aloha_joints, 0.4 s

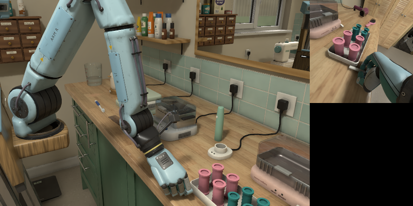R joints 51 31 2 141 24 -33 23, 526 -436 1, 33 0 -95, -1 -100 0, 0, tips 18 35 105, 19 55 107, 6 44 64, -10 41 57, -22 41 52. Torso joints 665. Camera 162 -920 483, 47 82 -34, 87 -50 0
[0.890, 0.539, 0.044, 2.454, 0.411, -0.584, 0.399, 0.00, 0.018, 0.035, 0.105, 0.019, 0.055, 0.107, 0.006, 0.044, 0.064, -0.010, 0.041, 0.057, -0.022, 0.041, 0.052, 0.665]

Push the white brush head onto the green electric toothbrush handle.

[0.803, 0.385, -0.023, 2.454, 0.517, -0.454, 0.283, 0.00, 0.019, 0.041, 0.103, 0.020, 0.048, 0.104, 0.006, 0.044, 0.063, -0.010, 0.042, 0.056, -0.021, 0.041, 0.052, 0.665]
